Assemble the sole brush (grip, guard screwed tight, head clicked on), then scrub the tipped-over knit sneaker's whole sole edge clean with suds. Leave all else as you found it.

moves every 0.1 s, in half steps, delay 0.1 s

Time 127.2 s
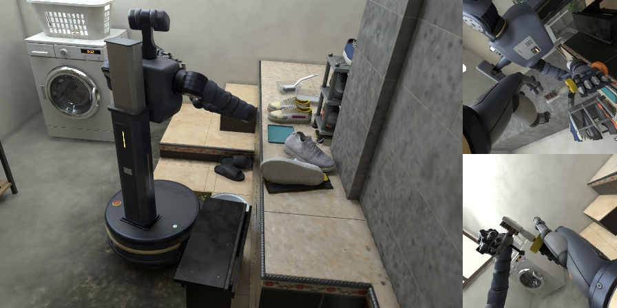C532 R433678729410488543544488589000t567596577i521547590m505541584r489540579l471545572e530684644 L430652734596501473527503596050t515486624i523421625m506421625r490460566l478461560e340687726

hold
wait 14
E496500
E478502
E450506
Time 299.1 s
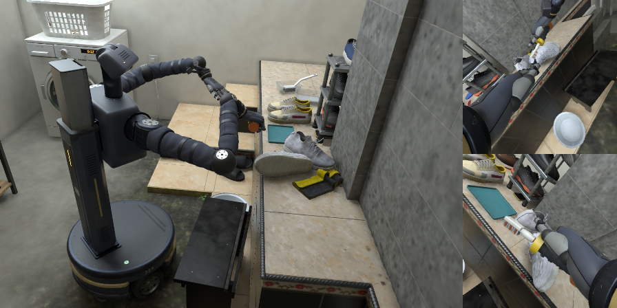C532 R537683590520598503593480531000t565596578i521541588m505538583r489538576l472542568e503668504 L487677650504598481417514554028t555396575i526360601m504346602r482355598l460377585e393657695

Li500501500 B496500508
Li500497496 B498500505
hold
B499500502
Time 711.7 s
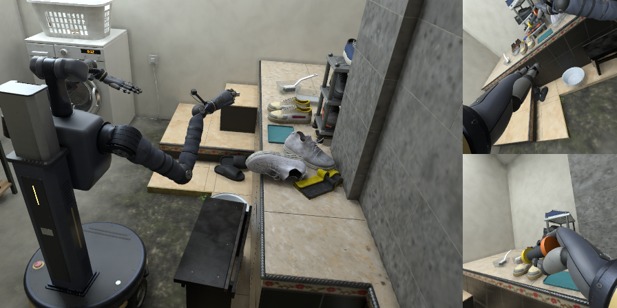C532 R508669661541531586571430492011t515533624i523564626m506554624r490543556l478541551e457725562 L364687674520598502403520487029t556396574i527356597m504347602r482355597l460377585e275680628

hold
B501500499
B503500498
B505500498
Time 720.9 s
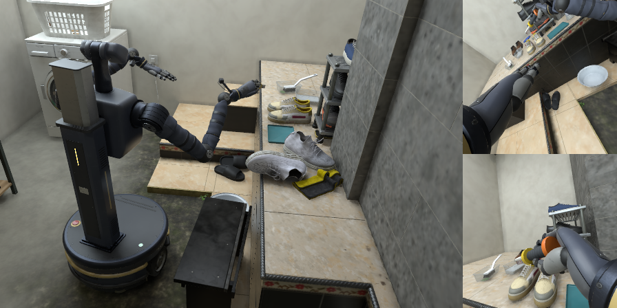C532 R542669699552531579569430482011t514533623i524564626m505554624r490543556l478541551e478725609 L402687732520598499402520501029t556396574i527356597m504347602r482355597l460377585e307680700

B509500497
B508500497
B508500497
B507500498
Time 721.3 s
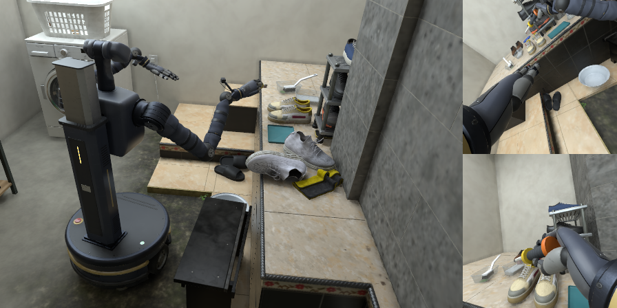C532 R545669701553531579569430481011t514533623i524564626m505554624r490543556l478541551e480725611 L405687736520598499402520502029t556396574i527356597m504347602r482355597l460377585e310680704

B505500499
B503500499
B502500499
hold
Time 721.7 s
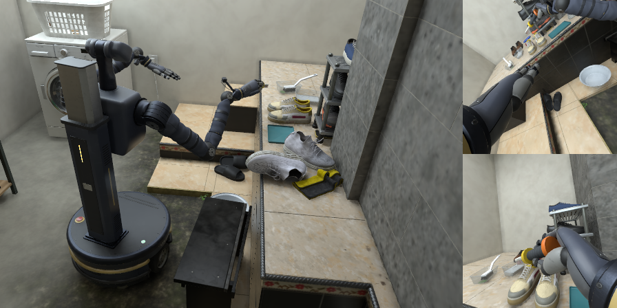C532 R546669703553531579569430481011t514533623i524564626m505554624r490543556l478541551e481725613 L407687738520598499402520502029t556396574i527356597m504347602r482355597l460377585e311680707

B502500500
B503500500
B504500499
B505500498
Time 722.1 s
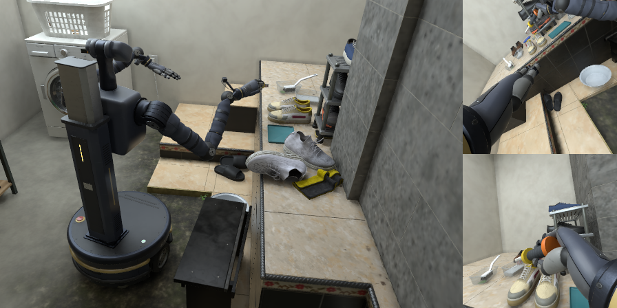C532 R547669703554531579569430480011t514533623i524564626m505554624r490543556l478541551e481725614 L407687738520598499402520502029t556396574i527356597m504347602r482355597l460377585e312680708

B507500498
B508500497
B509500497
B510500497
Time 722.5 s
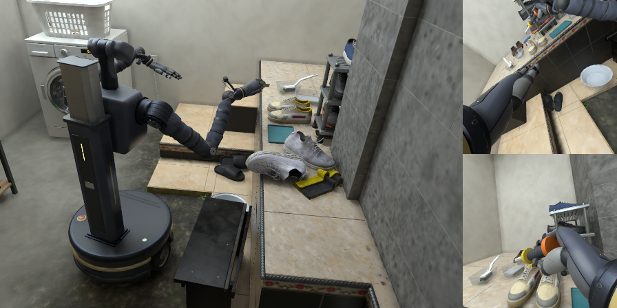C532 R548669705554531578569430480011t514533623i524564626m505554624r490543556l478541551e482725616 L409687741520598499402520503029t556396574i527356597m504347602r482355597l460377585e313680711

B510500497
B510500496
B510500496
B510500497
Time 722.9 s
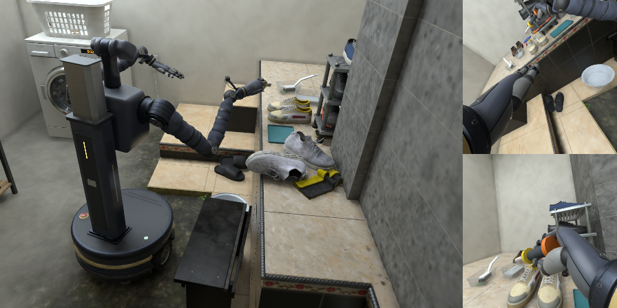C532 R551669707555531578569430479011t514533623i524564626m505554624r490543556l478541551e484725619 L412687745520598499402520504029t556396574i527356597m504347602r482355597l460377585e316680715

B509500497
B508500497
B507500498
B506500498
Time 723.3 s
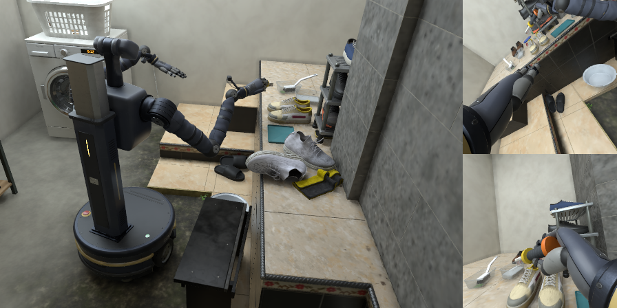C532 R554669709556531577568430479011t514533623i524564626m505554624r490543556l478541551e486725621 L415687748520598499402520505029t556396574i527356597m504347602r482355597l460377585e319680720

Rt509531485 B505500499
hold
B501500500
hold
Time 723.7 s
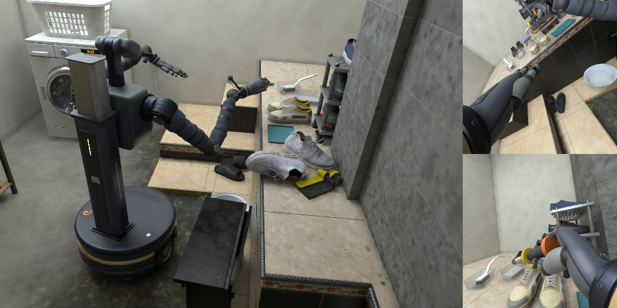C532 R555669710556531577568430478011t515533624i524564626m506554624r490543556l478541551e487725623 L416687750520598498402520505029t556396574i527356597m504347602r482355597l460377585e320680722

B502500499
B504500499
B505500498
B506500498
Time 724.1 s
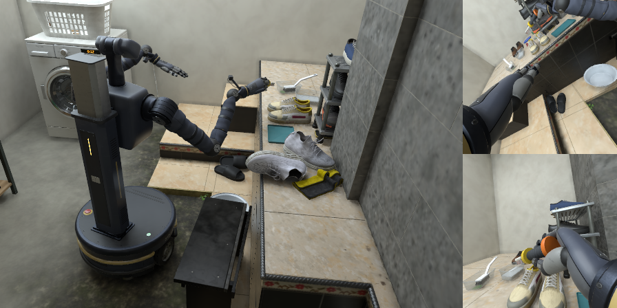C532 R555669711556531577568430478011t516533624i524564626m506554624r490543556l478541551e487725623 L417687750520598499402520505029t556396574i527356597m504347602r482355597l460377585e321680723

B508500497
B509500497
B509500497
B510500497
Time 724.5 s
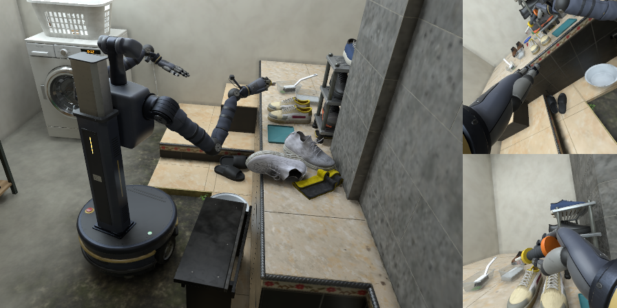C532 R557669712557531576568430478011t516533624i524564626m506554624r490543556l478541551e488725626 L419687753520598498402520506029t556396574i527356597m504347602r482355597l460377585e323680726

B510500496
B510500496
Rt507532486 B510500497
B510500497
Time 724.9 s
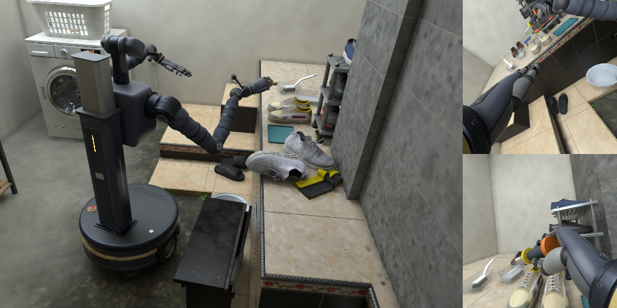C532 R560669714557531576568430477011t516533624i524564626m506554624r490543556l478541551e490725628 L422687757520598498402520507029t556396574i527356597m504347602r482355597l460377585e326680730

B509500497
B507500498
B506500498
B505500498
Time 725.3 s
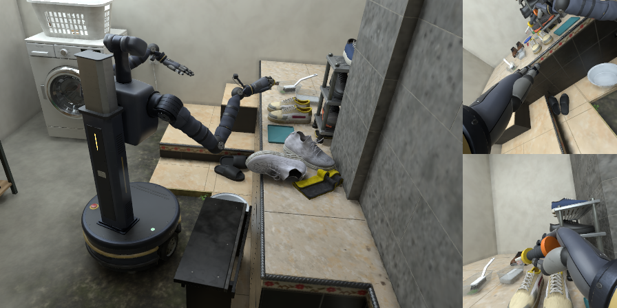C532 R562669717558531575568430477011t515532624i524564626m506554624r490543556l478541551e492725631 L425687760520598498402520508029t556396574i527356597m504347602r482355597l460377585e328680734

B504500499
hold
hold
B501500500
